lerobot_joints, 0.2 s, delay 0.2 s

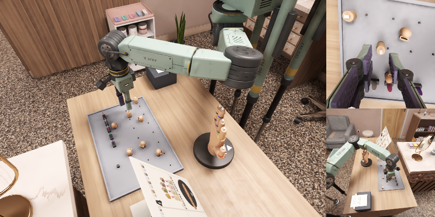R joints -59 103 84 109 76 91 -54, 693 31 86, 0 0 -100, -7 100 0, 25. Torso joints 611. Base. Camera 815 594 658, -30 -61 -74, -88 47 -3
{"j1.pos": -59.5, "j2.pos": 103.4, "j3.pos": 84.2, "j4.pos": 108.5, "j5.pos": 75.8, "j6.pos": 91.1, "j7.pos": -53.9, "grip.pos": 21, "t1.pos": 610.8, "forward.pos": 0.0, "left.pos": 0.0, "turn_left.pos": 0.0}

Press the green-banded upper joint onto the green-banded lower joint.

{"j1.pos": -59.6, "j2.pos": 100.1, "j3.pos": 88.1, "j4.pos": 109.5, "j5.pos": 79.6, "j6.pos": 88.0, "j7.pos": -51.3, "grip.pos": 21, "t1.pos": 610.9, "forward.pos": -0.1, "left.pos": 0.1, "turn_left.pos": 0.0}
